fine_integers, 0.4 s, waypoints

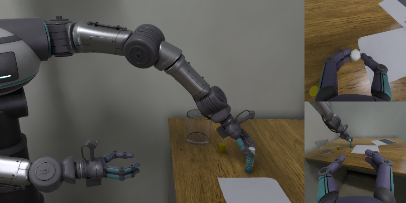R 351 225 898, 24 97 0, 97 -24 0, 36, tips 0 -24 96, 8 23 97, -8 23 97. L 387 559 842, 50 45 -74, 67 -74 0, 16, tips 0 15 96, 8 -13 97, -8 -13 97. Camera 820 -6 1257, -79 47 -39, 51 86 1
35085,22513,89829,-13887,-10895,-13843,3590,0,-2408,9593,760,2313,9678,-760,2313,9678,38744,55875,84217,-25367,-9758,-9736,1647,0,1463,9577,760,-1308,9672,-760,-1320,9675

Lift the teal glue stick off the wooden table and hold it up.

35086,22513,89829,-13886,-10895,-13845,3601,0,-2483,9639,760,2263,9699,-760,2263,9699,38747,55873,84219,-25368,-9758,-9737,0,0,1066,9505,760,-926,9606,-760,-973,9616
